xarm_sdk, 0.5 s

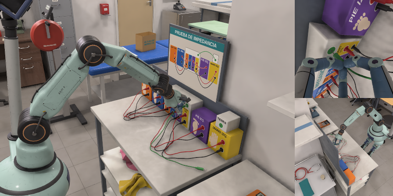R 669 -36 1007, 63 17 -76, -78 9 -62, 2, tips 0 -9 130, 9 3 133, -8 2 133. Camera -59 -963 1677, 44 77 -47, 87 -49 1
arm.set_servo_cartesian([669.4, -35.6, 1007.1, -140.6, 10.6, -87.6])
arm.set_gripper_position(13)
arm.move_thumb(0.0, -9.2, 130.0)
arm.move_index(8.9, 2.9, 133.1)
arm.move_middle(-8.4, 2.3, 133.4)

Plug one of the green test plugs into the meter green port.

arm.set_servo_cartesian([675.6, -34.6, 1005.9, -140.5, 10.6, -87.7])
arm.set_gripper_position(0)
arm.move_thumb(0.0, -9.3, 130.6)
arm.move_index(1.2, 0.9, 128.1)
arm.move_middle(-0.6, 0.2, 128.3)
